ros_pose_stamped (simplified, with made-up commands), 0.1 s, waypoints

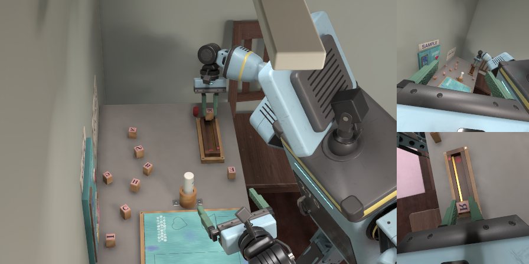R 84 -672 85, 16 43 -89, 93 -36 0, 26. L 444 65 528, -8 -98 -18, -99 7 8, 110. Base. Camera 937 822 1550, -35 -65 -67, -90 44 4
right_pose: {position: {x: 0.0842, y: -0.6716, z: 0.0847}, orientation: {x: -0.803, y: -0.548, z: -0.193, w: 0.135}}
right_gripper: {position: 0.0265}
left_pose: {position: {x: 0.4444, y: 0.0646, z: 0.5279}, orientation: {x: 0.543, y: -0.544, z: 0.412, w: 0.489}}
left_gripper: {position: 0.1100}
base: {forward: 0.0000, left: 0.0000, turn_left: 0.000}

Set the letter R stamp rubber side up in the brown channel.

right_pose: {position: {x: 0.0849, y: -0.6710, z: 0.0784}, orientation: {x: -0.803, y: -0.548, z: -0.194, w: 0.134}}
right_gripper: {position: 0.0173}
left_pose: {position: {x: 0.4444, y: 0.0647, z: 0.5291}, orientation: {x: 0.544, y: -0.544, z: 0.411, w: 0.489}}
base: {forward: -0.0006, left: -0.0003, turn_left: 0.000}
